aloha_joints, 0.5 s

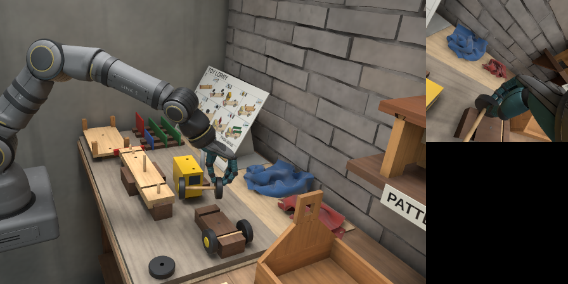R joints 6 32 -36 82 37 40 -32, 541 -266 138, -4 0 -100, 93 -37 -4, 11, tips 13 27 104, 17 51 105, 3 51 105. Torso joints 472. Camera 147 -914 576, 45 79 -41, 88 -47 6
[0.107, 0.550, -0.621, 1.438, 0.638, 0.705, -0.566, 0.14, 0.013, 0.027, 0.104, 0.017, 0.051, 0.105, 0.003, 0.051, 0.105, 0.472]

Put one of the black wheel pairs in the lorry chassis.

[-0.341, 0.546, -1.038, 1.573, 0.391, 0.702, 0.092, 0.00, 0.014, 0.040, 0.100, 0.017, 0.044, 0.103, 0.003, 0.046, 0.103, 0.472]
